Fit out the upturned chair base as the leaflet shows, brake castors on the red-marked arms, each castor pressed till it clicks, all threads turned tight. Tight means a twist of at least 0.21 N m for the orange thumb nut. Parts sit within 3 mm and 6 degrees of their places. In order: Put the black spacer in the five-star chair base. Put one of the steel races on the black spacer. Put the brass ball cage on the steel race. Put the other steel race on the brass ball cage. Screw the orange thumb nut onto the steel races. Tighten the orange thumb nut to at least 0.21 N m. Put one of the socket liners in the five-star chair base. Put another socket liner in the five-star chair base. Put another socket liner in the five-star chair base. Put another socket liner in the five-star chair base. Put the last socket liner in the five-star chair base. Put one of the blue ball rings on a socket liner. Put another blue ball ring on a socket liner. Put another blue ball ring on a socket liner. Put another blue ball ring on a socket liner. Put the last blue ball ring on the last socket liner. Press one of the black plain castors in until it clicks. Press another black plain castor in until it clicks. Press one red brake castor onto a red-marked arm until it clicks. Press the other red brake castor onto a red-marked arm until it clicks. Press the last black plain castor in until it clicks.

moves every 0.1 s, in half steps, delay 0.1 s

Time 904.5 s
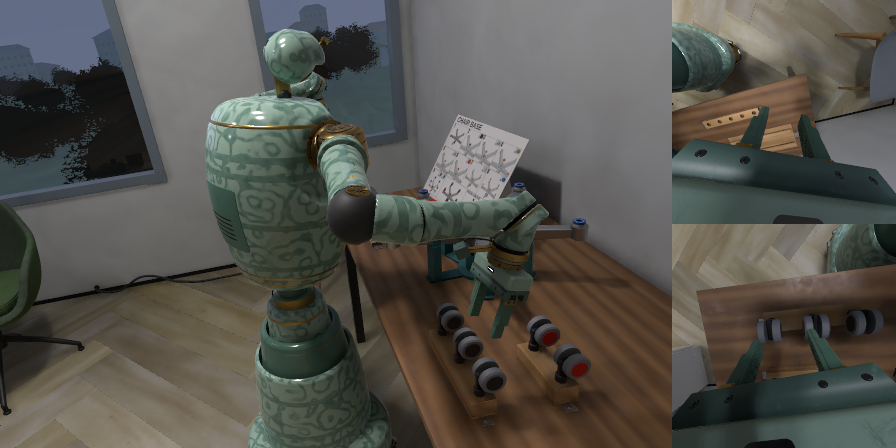C524 R548646423468595493478500598062e495577421 L471613690500600500533500594042e402572672

R488552477
R497538493498502499500
R502520501
R500508500
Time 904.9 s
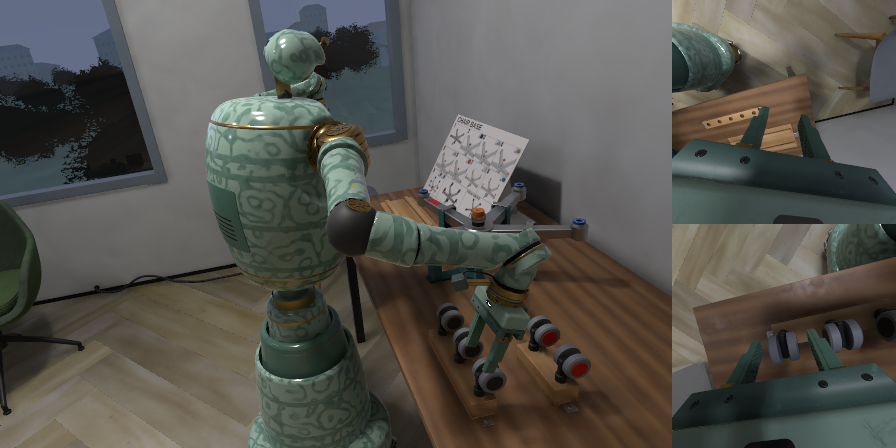C524 R545655419466594495484499599062e495582421 L471613690500600500533500594042e402572672

hold
R500500500
hold
hold
R500516496499500502500
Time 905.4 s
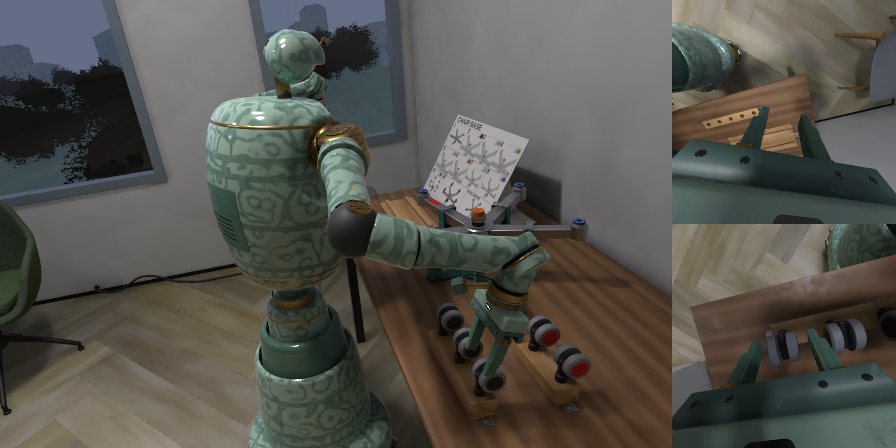C524 R546657419467594495484500599062e495582421 L471613690500600500533500594042e402572672

R501534491498500503500
R501554491498500503500e519530507 Le500498500
R501562494e518538509
R502554497499500502500e514530508
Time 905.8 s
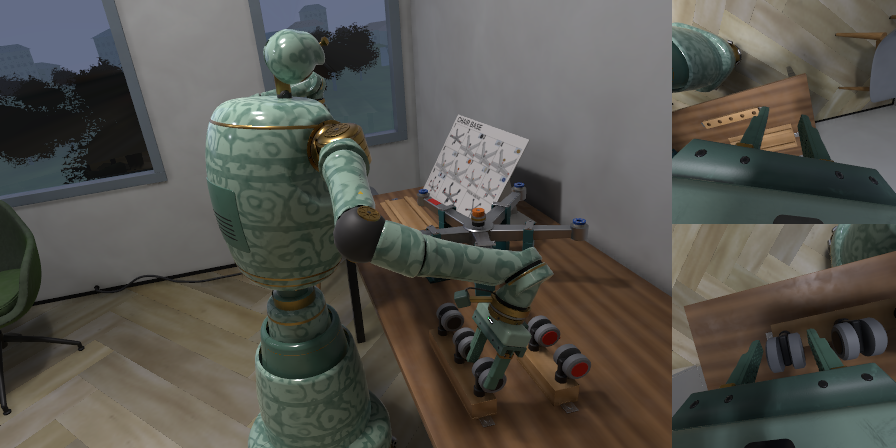C524 R546665418464593494484500599062e498585422 L471613690500600500533500594042e402572672

R501538498e510520506
R500520500
R500508500
hold
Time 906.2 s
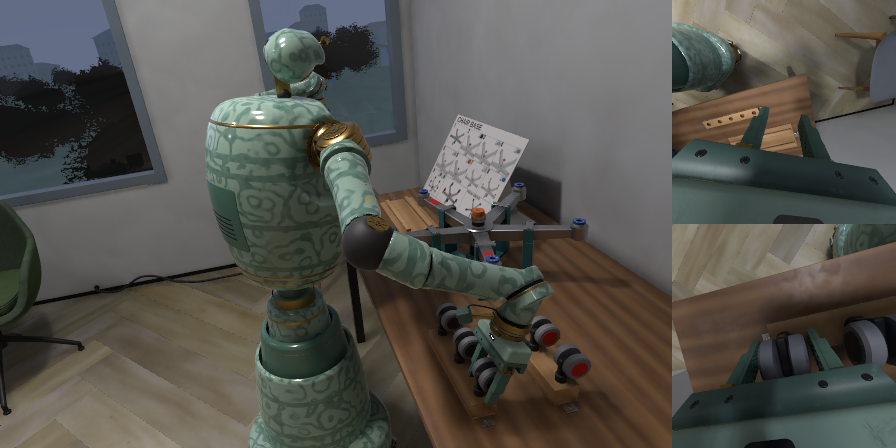C524 R546672417463593493484501599062e501590423 L471613690500600500533500594042e402571672

hold
R499500502501500498460
R497500501501500498460
R498500499500500500460
R500498500500500500490
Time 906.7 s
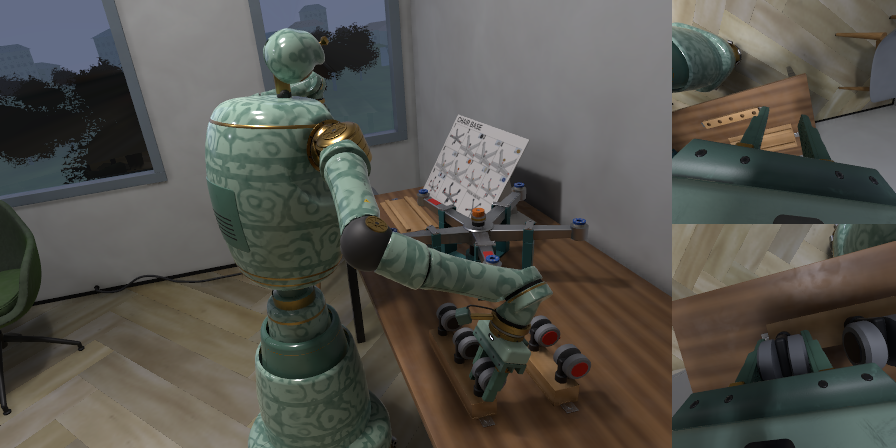C524 R546672418464593494484501599046e500590423 L471613690500600500533500594042e402571672

R500498500500500500490
R500500500500500500490
hold
hold
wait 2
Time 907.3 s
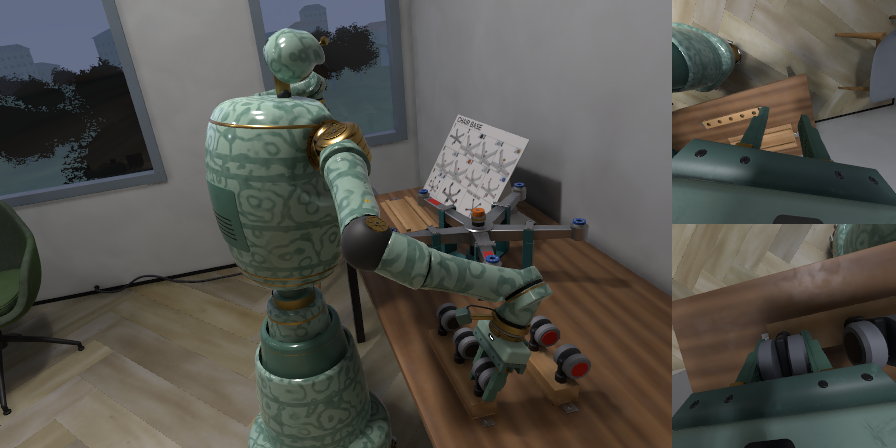C524 R546672418464593494484501599046e500590423 L471613690500600500533500594042e402571672

R498486499
R498474499
R498460499
R500456500e494478494
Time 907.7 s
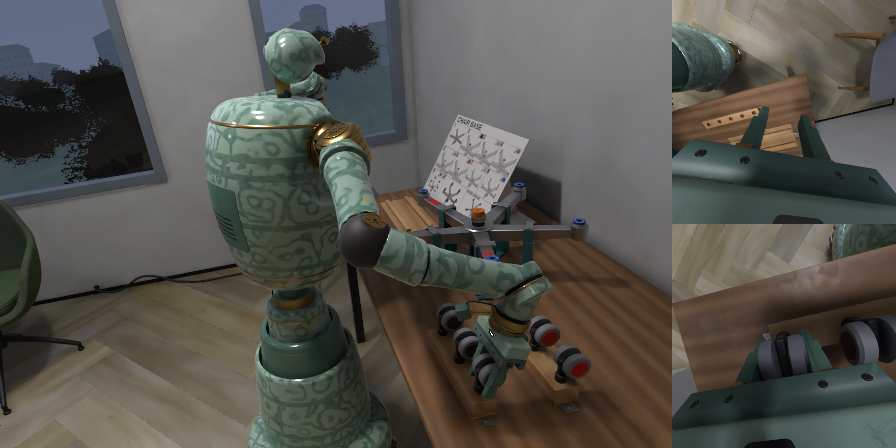C524 R546668417465593494484501599046e499587422 L471613690500600500533500594042e402571672

R500460500e493484496
R500472500e497492498
R498486499e501494498
R498496499
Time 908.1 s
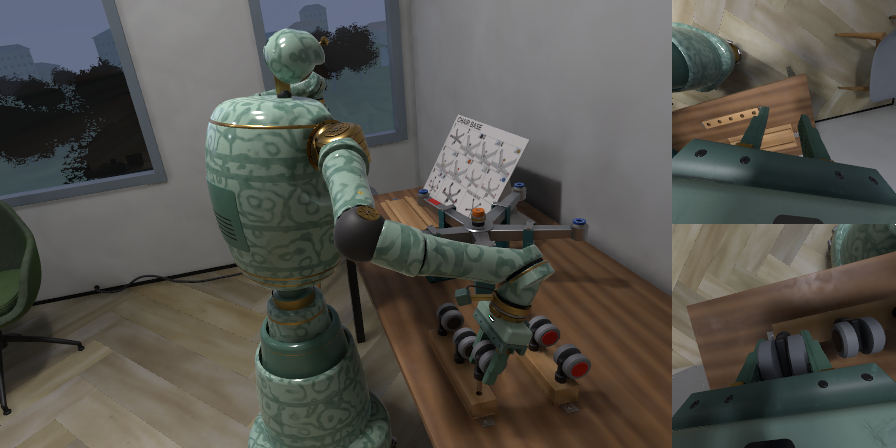C524 R546662417464593494484501599046e498585422 L471613690500600500533500594042e402572672

hold
hold
R502482504500504500500
R508464514500510500500
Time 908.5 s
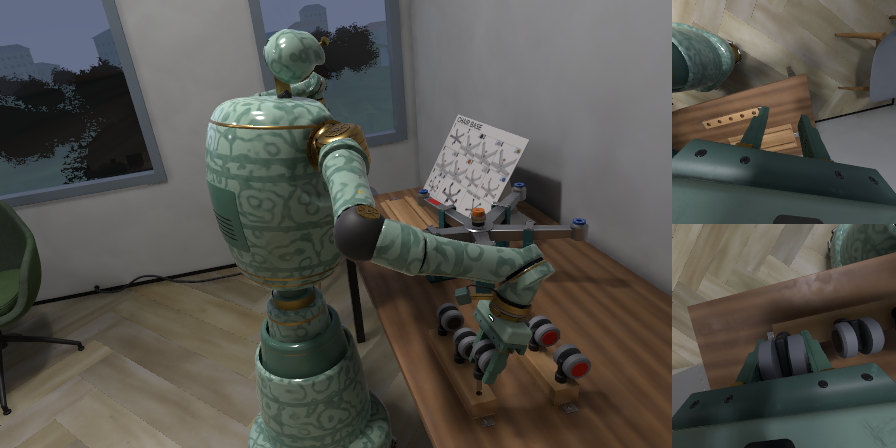C524 R546661417464593494484501599046e498584422 L471613690500600500533500594042e402572672

R519448535500518500500
R533442555500524500500e533466499
R545442573501530503500e547468503
R552446585502532501500e557468506
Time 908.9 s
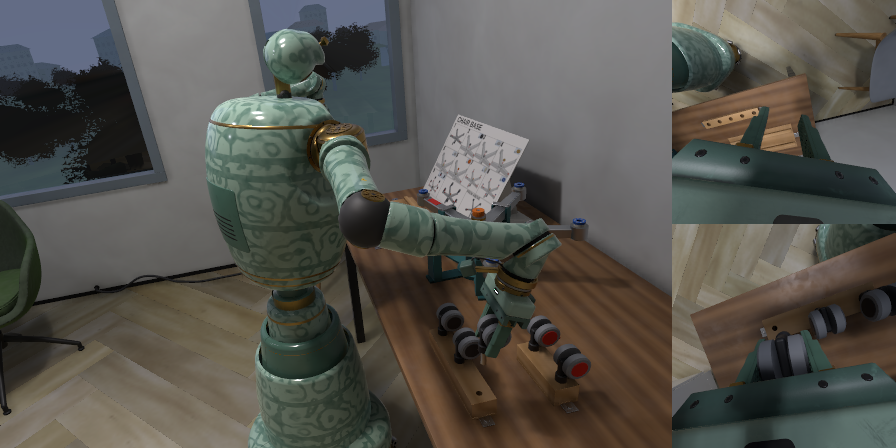C524 R553649428464593500501501600046e504576421 L471613690500600500533500594042e402572672

R554452593502534501500e558470509
R554456596500534500500e562478514
R555458598500534500500e564484518
R555462598500534500500e559490519
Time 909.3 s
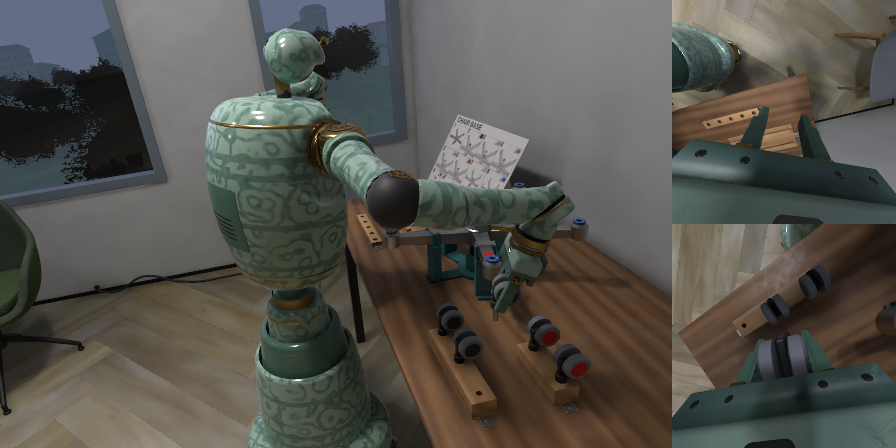C524 R563641445465593507522502597046e513572423 L471613690500600500533500594042e402572672

R554466600503534499500e561494523
R553470602503534499500e563500526
R552472604501534498500
R552472604501534498500
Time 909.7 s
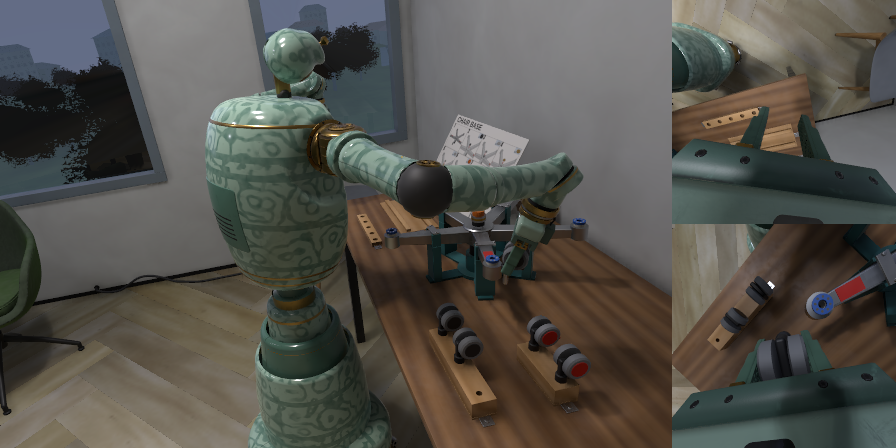C524 R576633469468593517548501587046e530570429 L471613690500600500533500594042e402571672

R550474603500532500500
R552472604500534500500
R549472604499534497500
R550470603499534497500
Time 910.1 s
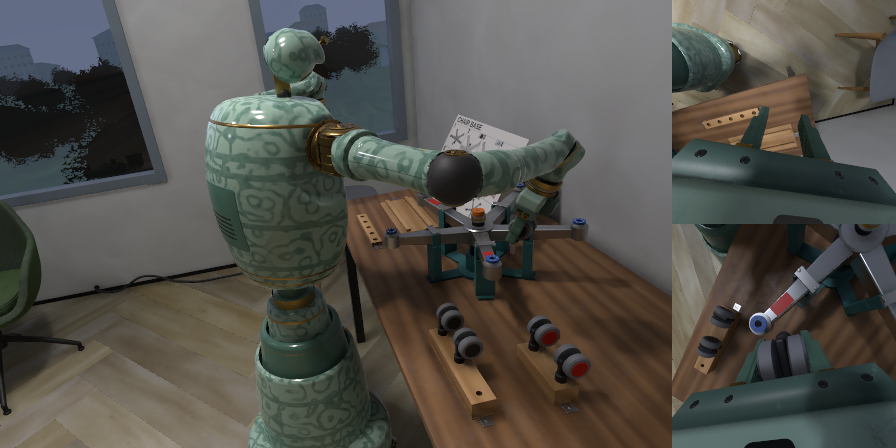C524 R586629488472593523566501575046e540570435 L471613690500600500533500594042e402571672

R549466602501534498500
R550464603501534498500
R549464602501534498500
R546466602499534497500
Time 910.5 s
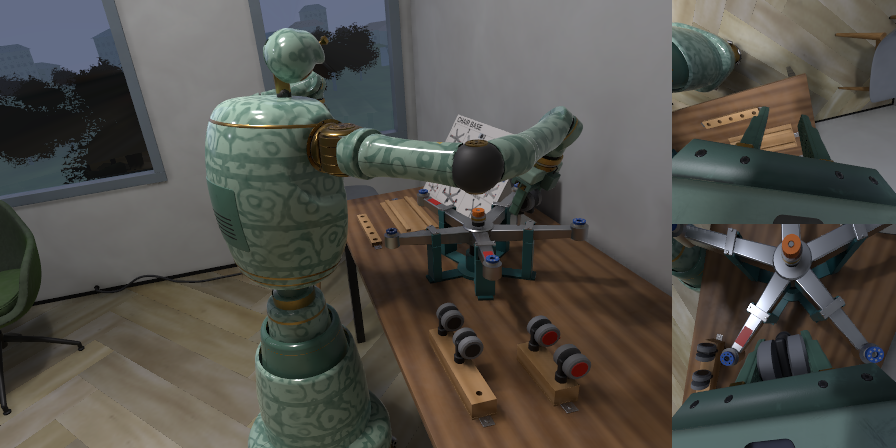C524 R597622510479594528582501557046e552570446 L471613690500600500533500594042e402571672

R547468605499534497500
R547472605499534497500e545486573
R546476607499534497500e541482579
R544478606499534497500
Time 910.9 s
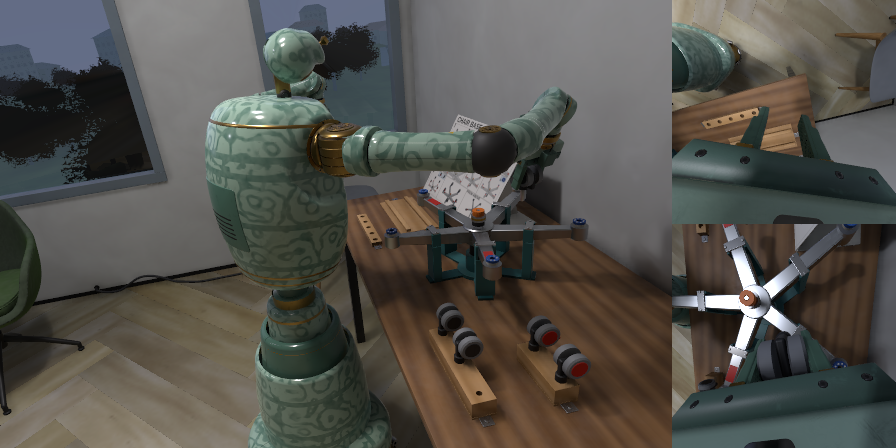C524 R607616532487594532594501535046e562569460 L471613690500600500533500594042e402571672

R541484606499534497500
R539490610501534498500
R539498610500534496500
R537504609500534496500
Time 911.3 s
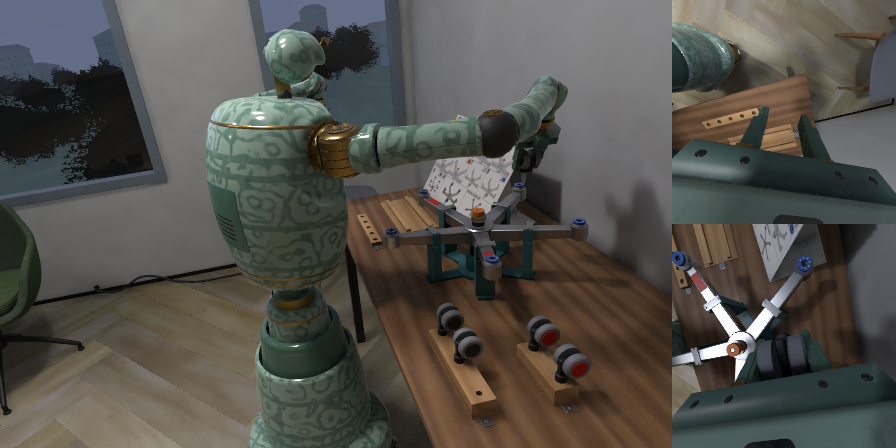C524 R615613555494594534599502512046e570566479 L471613690500600500533500594042e402572672

R536512608499532497500
R533522601499532497500e500486609
R526534577499526497500e492490586
R520538549500518496500e492504556
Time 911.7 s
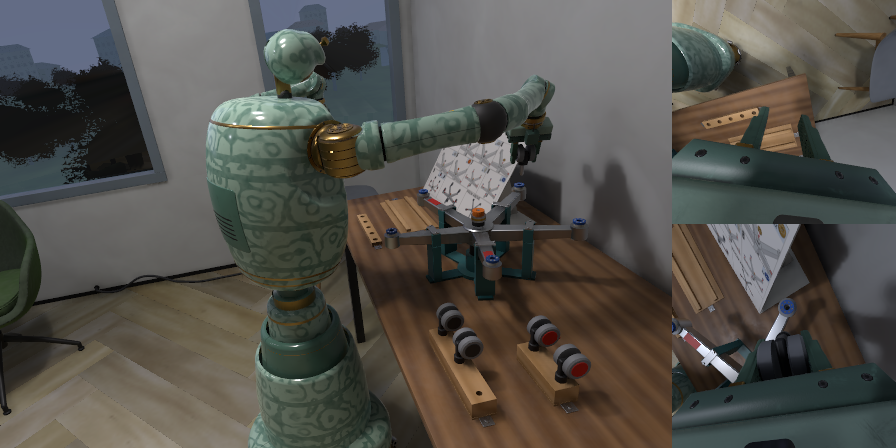C524 R622617577502594533599502489046e572565502 L471613690500600500533500594042e402572672

R511542521
R507536504
R504522498
R500508496
